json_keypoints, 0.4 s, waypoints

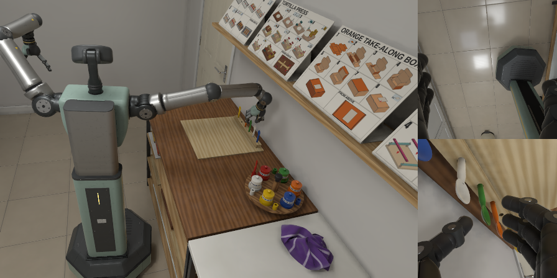R 244 -898 147, 43 2 -90, 21 97 12, 34, tips 0 -27 145, 23 25 147, 0 25 147, -23 25 147. L 491 412 319, 0 0 -100, 0 -100 0, 126, tips 0 76 145, 23 -74 147, 0 -74 147, -23 -74 147. Base. Camera -1278 -278 1104, 79 -18 -58, -14 -98 12
{"right": {"points": [191.9, -900.3, 255.3, 238.2, -924.6, 143.9, 249.3, -872.1, 150.2], "thumb": [0.0, -26.6, 144.8], "index": [23.0, 25.0, 146.6], "middle": [0.0, 25.1, 146.7], "ring": [-23.0, 25.1, 146.6]}, "left": {"points": [491.1, 412.2, 438.7, 490.9, 339.3, 318.7, 490.8, 485.4, 318.8], "thumb": [0.0, 75.7, 144.9], "index": [23.0, -74.1, 146.5], "middle": [0.0, -74.1, 146.5], "ring": [-23.0, -74.1, 146.5]}, "base": [0.0, 0.0, 0.000]}

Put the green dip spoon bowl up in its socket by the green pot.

{"right": {"points": [205.5, -903.8, 222.8, 252.9, -928.9, 112.1, 263.9, -876.2, 118.1], "thumb": [0.0, -27.3, 144.9], "index": [23.0, 25.4, 146.5], "middle": [0.0, 25.0, 146.8], "ring": [-23.0, 24.8, 146.5]}, "left": {"points": [490.2, 412.7, 438.9, 490.1, 339.7, 318.9, 490.0, 485.8, 318.9]}}
